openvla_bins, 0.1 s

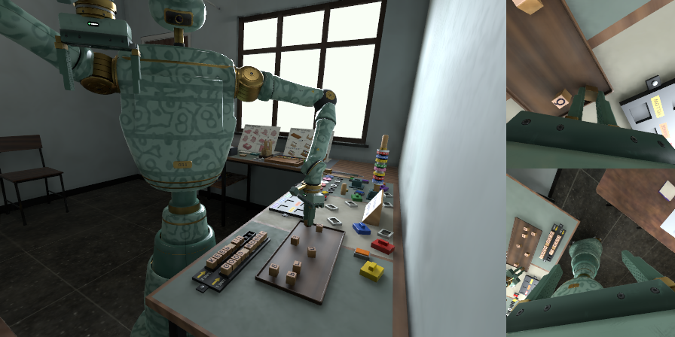R -304 -168 491, -4 97 25, -96 3 -27, 110. L 212 199 926, -3 97 25, -31 -25 92, 21. Base. Camera 437, 4 -97 -24

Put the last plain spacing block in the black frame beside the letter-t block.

128 128 128 128 128 128 255 129 116 125 128 128 128 25 128 128 128
